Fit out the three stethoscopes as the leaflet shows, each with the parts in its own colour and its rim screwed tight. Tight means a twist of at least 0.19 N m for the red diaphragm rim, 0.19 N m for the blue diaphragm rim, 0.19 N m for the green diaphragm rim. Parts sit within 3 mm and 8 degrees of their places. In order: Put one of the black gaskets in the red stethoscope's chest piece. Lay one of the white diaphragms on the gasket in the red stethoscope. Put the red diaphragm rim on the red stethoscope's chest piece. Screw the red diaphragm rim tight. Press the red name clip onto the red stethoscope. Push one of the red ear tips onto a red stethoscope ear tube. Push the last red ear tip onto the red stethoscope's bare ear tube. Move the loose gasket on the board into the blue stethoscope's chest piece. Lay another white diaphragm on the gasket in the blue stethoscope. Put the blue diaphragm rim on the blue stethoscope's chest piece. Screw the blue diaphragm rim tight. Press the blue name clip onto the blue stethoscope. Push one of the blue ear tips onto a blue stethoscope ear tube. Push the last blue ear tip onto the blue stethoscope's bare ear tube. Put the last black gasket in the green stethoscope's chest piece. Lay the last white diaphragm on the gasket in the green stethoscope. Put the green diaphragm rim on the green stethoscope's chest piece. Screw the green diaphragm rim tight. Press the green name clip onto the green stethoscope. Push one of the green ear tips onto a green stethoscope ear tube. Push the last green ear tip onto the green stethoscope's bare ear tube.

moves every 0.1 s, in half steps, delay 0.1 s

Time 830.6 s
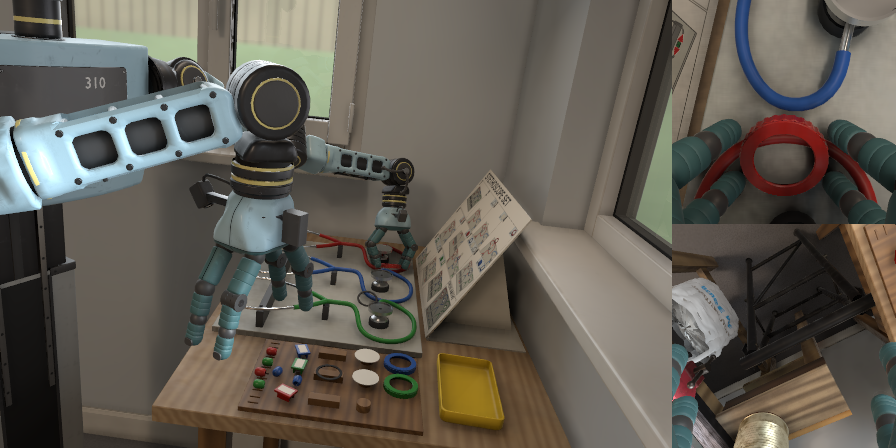C518 R488571376500600501556499583112t519434631i519566631m481566631r481434631e416535358 L546627561501595467401497488051t519534631i519467631m481467631r481534631e479556546

hold
Lt500495500i500505500r500495500
Lt500499500i500502500m500502500r500498500
Lt500496500i500507499m500507499r500493499
Lt500494499i500510498m500511498r500490498
hold
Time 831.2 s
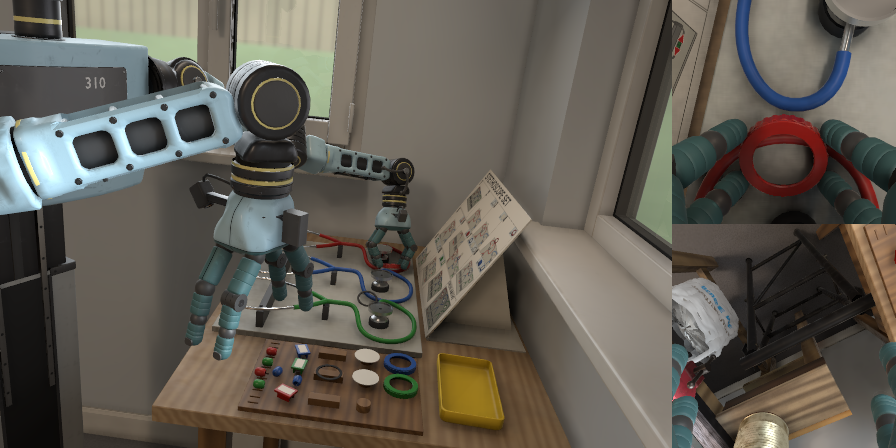C518 R488571376500600501556499583112t519434631i519566631m481566631r481434631e416535358 L546627561501595467401497488043t519529631i519470631m481469631r481530631e479556546

Lm500509498
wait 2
L494496499
L494492499
L496488501
L497484500
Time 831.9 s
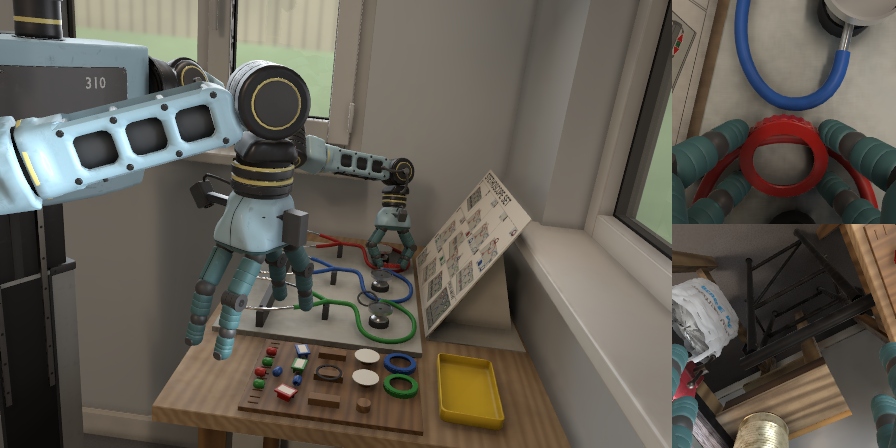C518 R488571376500600501556499583112t519434631i519566631m481566631r481434631e416535358 L546627561501595467401497488040t519528631i519471631m481471631r481529631e478556546

L497480500
L496476501
L494472502
L495472503
hold
